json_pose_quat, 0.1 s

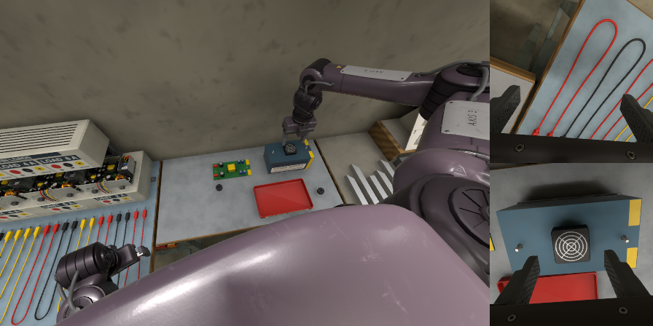R 469 -395 171, 0 0 -100, -24 -97 0, 70. L 278 289 132, 10 15 -98, -18 97 13, 110. Base. Camera 117 -29 746, 49 -21 -85, -39 -92 0
{"right": {"position": [0.469, -0.395, 0.171], "rotation": [0.001, 0.992, -0.123, 0.001], "gripper": 0.070}, "left": {"position": [0.278, 0.289, 0.132], "rotation": [0.059, -0.087, 0.992, 0.073], "gripper": 0.110}, "base": [0.000, 0.000, 0.000]}

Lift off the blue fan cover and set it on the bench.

{"right": {"position": [0.469, -0.395, 0.166]}, "left": {"rotation": [0.058, -0.087, 0.992, 0.073]}}
